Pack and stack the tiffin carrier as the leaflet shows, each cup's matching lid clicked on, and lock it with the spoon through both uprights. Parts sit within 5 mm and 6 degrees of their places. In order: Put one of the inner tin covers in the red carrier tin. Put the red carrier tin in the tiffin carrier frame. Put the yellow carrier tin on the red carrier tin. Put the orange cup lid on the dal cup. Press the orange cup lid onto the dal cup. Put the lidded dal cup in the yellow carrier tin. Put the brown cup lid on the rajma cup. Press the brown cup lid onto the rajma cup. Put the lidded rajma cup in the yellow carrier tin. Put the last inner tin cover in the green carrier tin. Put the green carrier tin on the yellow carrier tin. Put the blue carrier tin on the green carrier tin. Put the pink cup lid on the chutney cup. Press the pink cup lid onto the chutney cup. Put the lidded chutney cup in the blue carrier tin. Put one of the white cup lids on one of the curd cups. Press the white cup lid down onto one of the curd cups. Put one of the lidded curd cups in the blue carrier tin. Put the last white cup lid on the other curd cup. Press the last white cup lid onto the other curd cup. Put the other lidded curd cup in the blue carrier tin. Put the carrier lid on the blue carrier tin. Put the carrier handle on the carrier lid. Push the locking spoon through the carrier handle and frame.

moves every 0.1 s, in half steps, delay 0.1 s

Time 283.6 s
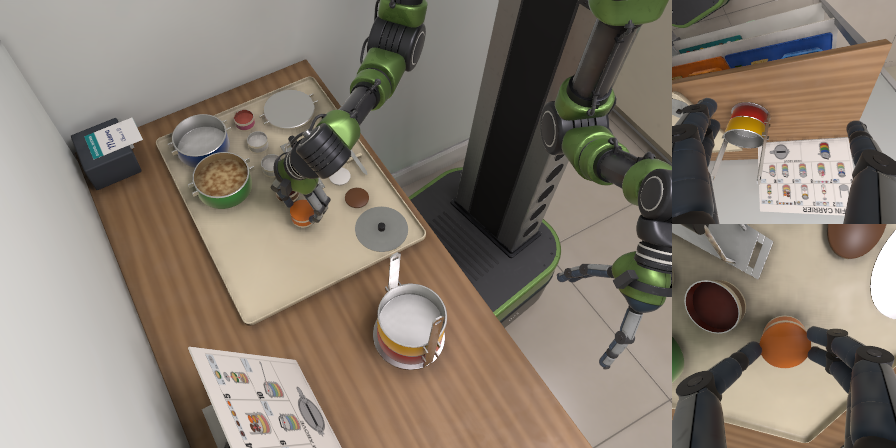C557 R471768435501600499588498452045t500469645i512531646m488531646e522721505 L591731355458591492519500402126t500575645i512426647m488426647e603726450

R535440457
R537446458
R526464471
hold
hold
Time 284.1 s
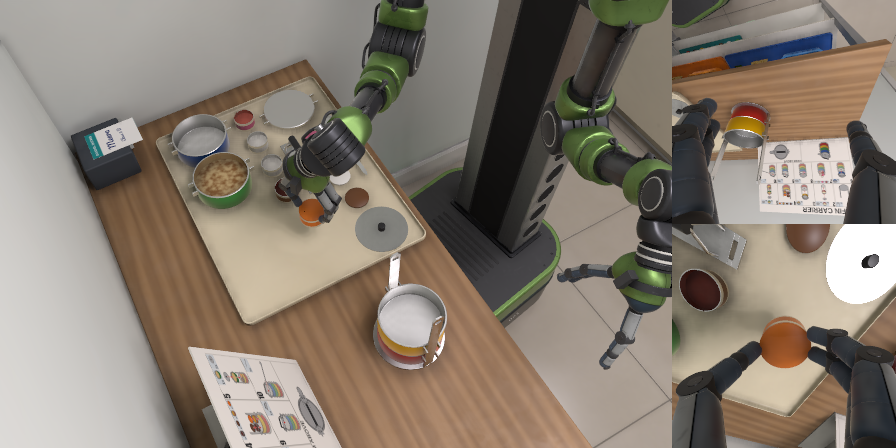C557 R478756426501600499588499452045t500469645i512531646m488531646e522718497 L591731355458591492519500402126t500575645i512426647m488426647e603726450

hold
R506492476500496500500
R513484444500490500500
R519472411500486500500
R519464393500484500500
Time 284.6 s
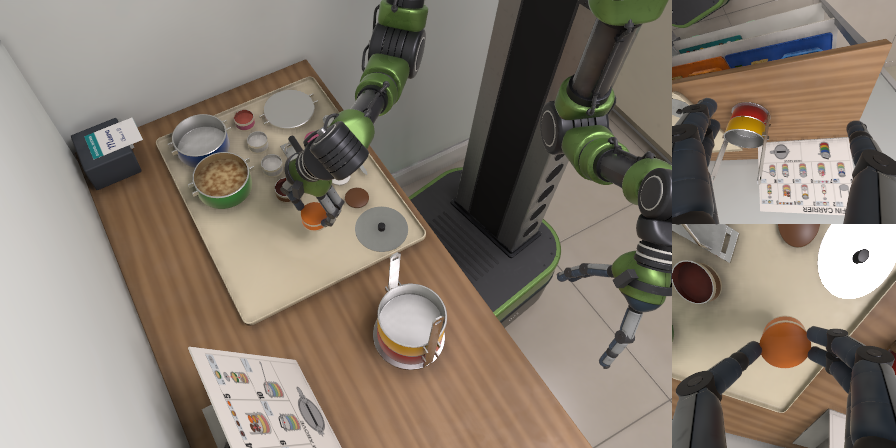C557 R479755422501600499589499454045t500469645i512531646m488531646e522717494 L591731355458591492519500402126t500575645i512426647m488426647e603726450

R519458384500484500500
R523456381500484500500
R528456384498482499500
R534458385498482499500
R544464388497480501500
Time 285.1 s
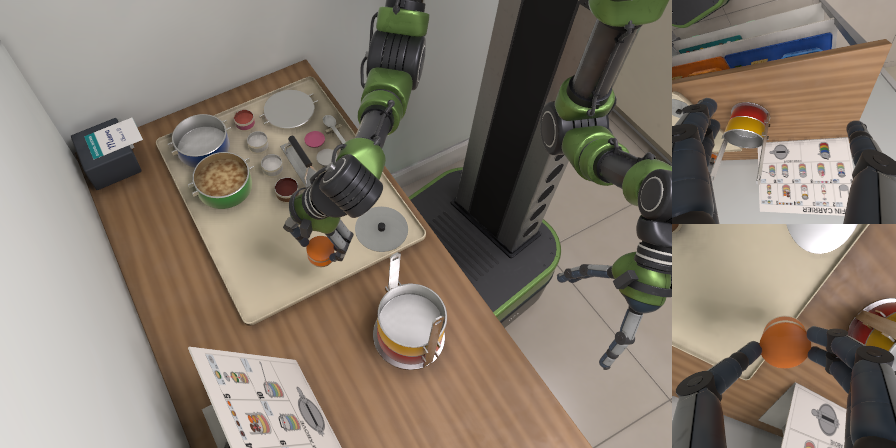C557 R484746394502600500594499466045t500469645i512531646m488531646e520700469 L591731355459591492519500402126t500575645i512426647m488426647e603726450

R555468393497480501500
R570476403497480501500
R582484414498478499500
R596496435498478499500
R603504456498480499500
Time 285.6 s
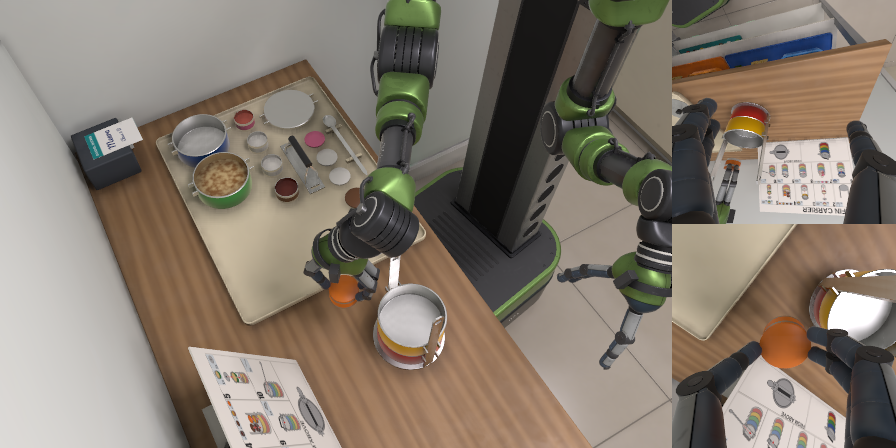C557 R495741373501600500598499480045t500469645i512531646m488531646e524685455 L591731355459591492519500402126t500575645i512426647m488426647e603726450

R606512487497482501500
R600514511497482501500
R586516533498486499500
R567512541498490499500
R539506534500494500500
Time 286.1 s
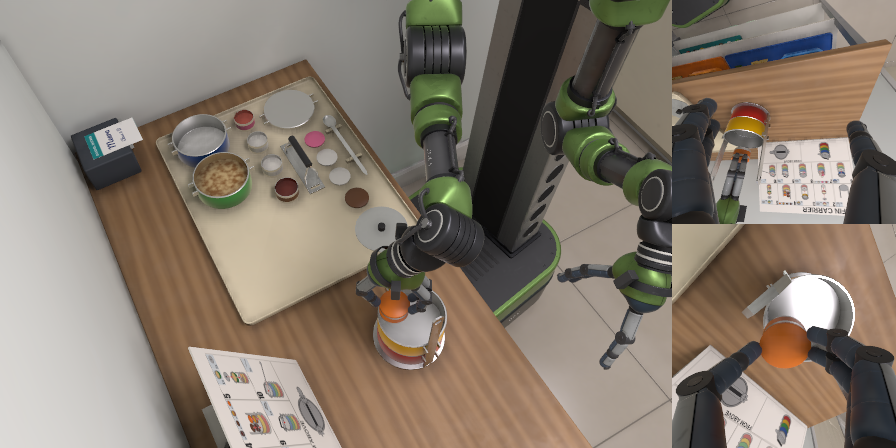C557 R517744369501600500600499494045t500469645i512531646m488531646e535686455 L592731355458591492519500402126t500575645i512426647m488426647e603726450

hold
hold
R501498503501500498500
hold
R500498504
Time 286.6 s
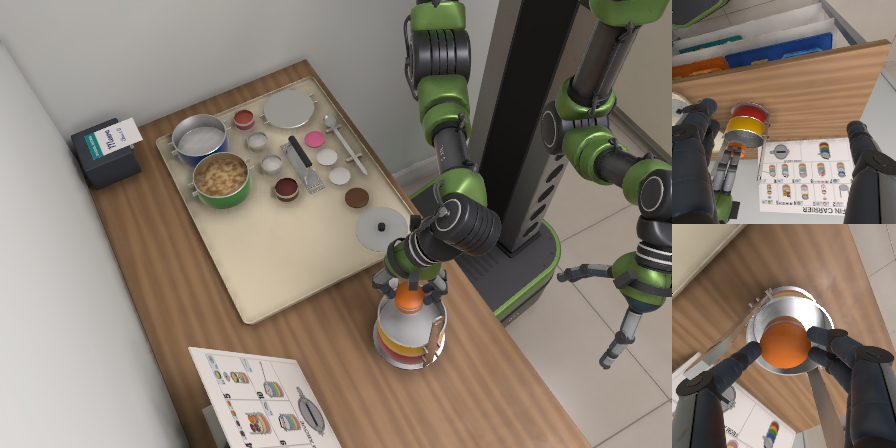C557 R522745373501600500600499497045t500469645i512531646m488531646e537691459 L591731355458591492519500402126t500575645i512426647m488426647e603726450

R500500504
R500516504
R501530503
R501540503
R501538503
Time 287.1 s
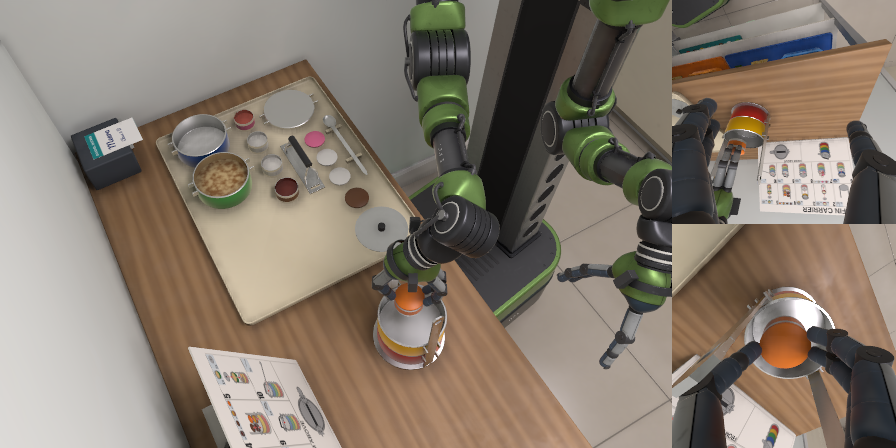C557 R522747373502600500600498496045t500469645i512531646m488531646e537691459 L591731355458591492519500402126t500575645i512426647m488426647e603726450

R501536503
R500532504
R501530503
R500528504
R501520503
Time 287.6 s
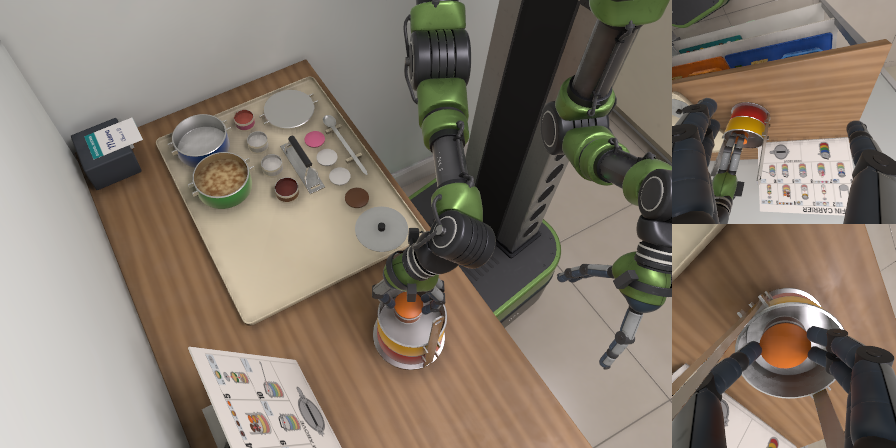C557 R522756373502600500600498496045t500469645i512531646m488531646e537690459 L591731355458591492519500402126t500575645i512426647m488426647e603726450

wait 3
Rt500506499i500495499m500494499
Rt500502500i500498500m500498500
Rt500499500i500501500m500501500
Rt500498500i500502500m500502500
R498498504
R498488504
R498476504499500502500i500496500m500496500
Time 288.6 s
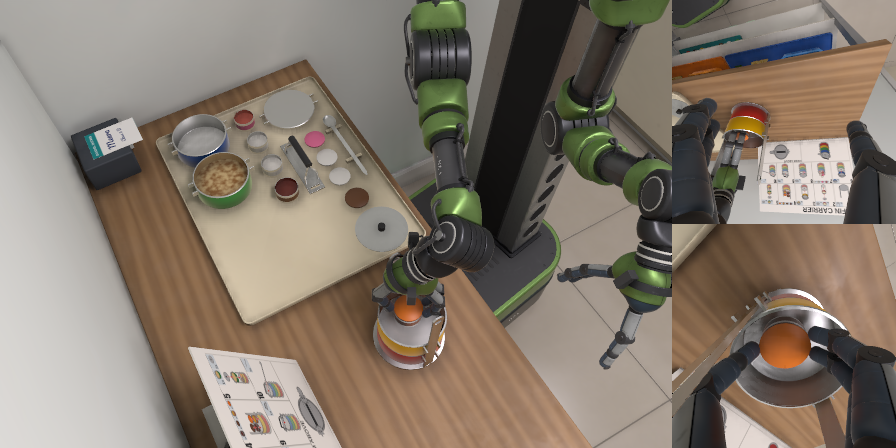C557 R522758373502600500600498496049t500467645i512533646m488533646e537690458 L591731355458591492519500402126t500575645i512426647m488426647e603726450

R499470502500496509500
R499472502500494518500m500495500
R497480501499488529500t500505500m500498500
R496486500498486535500t500514497i500492498m500492498
R492490498498484539500t500501500i500499500m500499500
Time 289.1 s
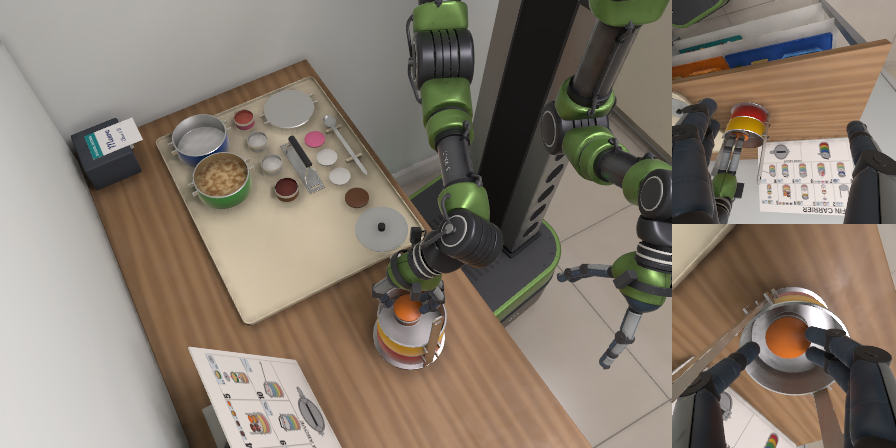C557 R522754373493600500600507500045t500467645i512529646m488529646e539691459 L591731355458591492519500402126t500575645i512426647m488426647e603726450

R490492497498484539500t500507499i500493499m500492499
R486492497497486537500t500496502i500503501m500502501
R483494498496490529500t500498501
R487504500m500504501
R493516501498498508500
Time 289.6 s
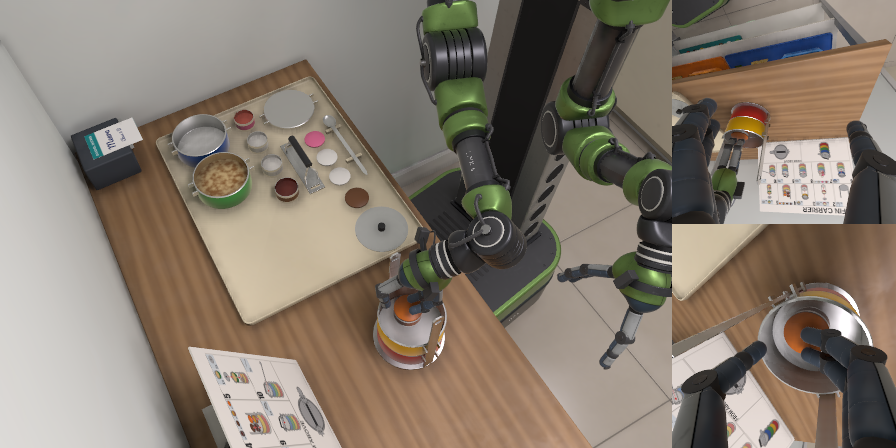C557 R518752371465593496593536511037t500472645i512527646m488526646e544692461 L591731355458591492519500402126t500575645i512426647m488426647e603726450

R498518504
hold
R490506515
R482504522i500502501m500503501
R482504522
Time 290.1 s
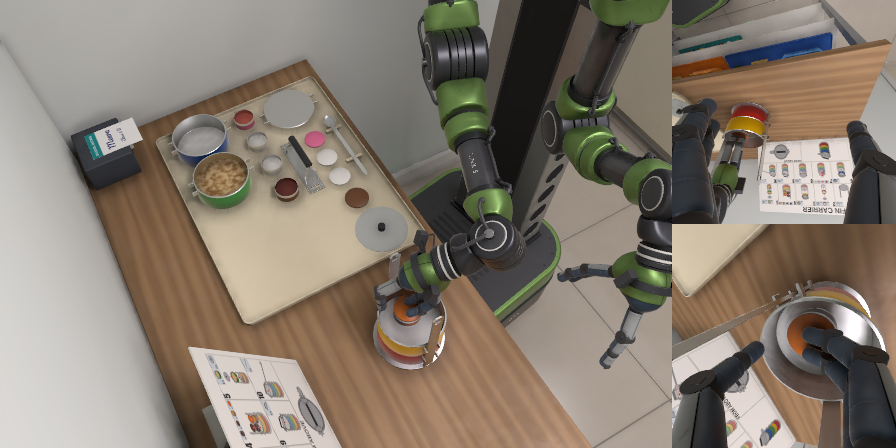C557 R517754371463593495592537511038t500471645i512526646m488526646e544692461 L592731355458591492519500402126t500575645i512426647m488426647e603726450

R487502516i500503501
R495494509m500504501
R497484505i500503501
R500468504i500503501m500504501
R500458504i500501500m500501500
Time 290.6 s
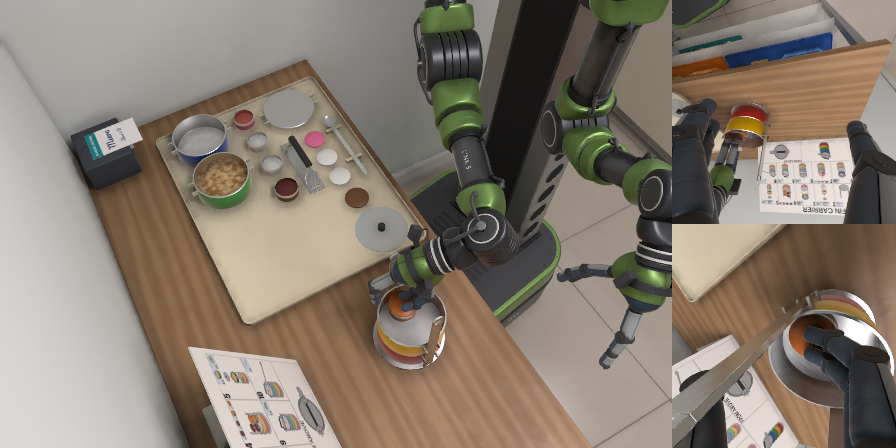C557 R515753374463593495592537511040t500471645i512528647m488528647e543696464 L591731355458591492519500402126t500575645i512426647m488426647e603726450

R500466504i500499500m500499500
hold
hold
hold
hold
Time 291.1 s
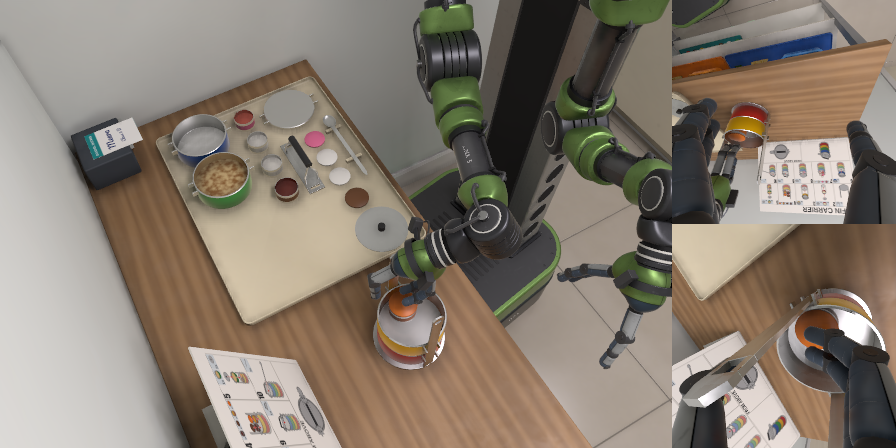C557 R515748374463593495592537511040t500471645i512528647m488529647e543697464 L591731355458591492519500402126t500575645i512426647m488426647e603726450

R482478486499500497500t500492500i500508500m500508500
R462462469501502494500t500491500i500509500
R438454459500504491500
R422464464501504489500
R413482482500504487500
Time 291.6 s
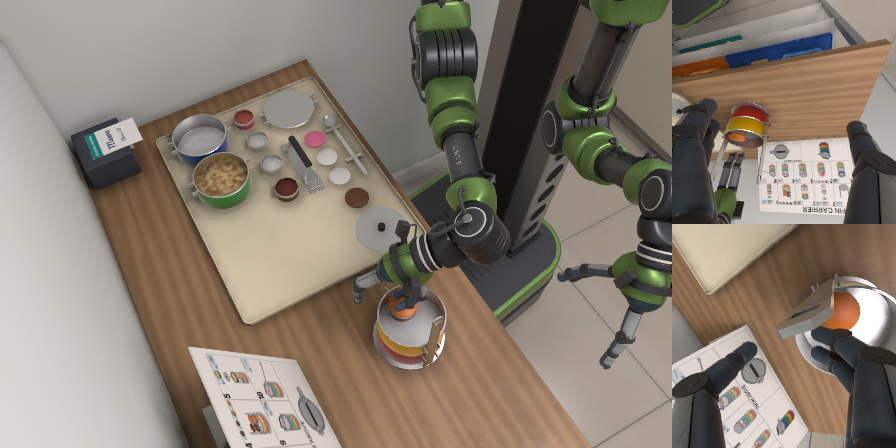C557 R508742369466594496594534510056t500463645i512536647m488536647e540692460 L591731355458591492519500402126t500575645i512426647m488426647e603726450

R411500503500504487500
R416516531500504487500
R427528555500504487500
R443538581501504485500
R459542602501504485500
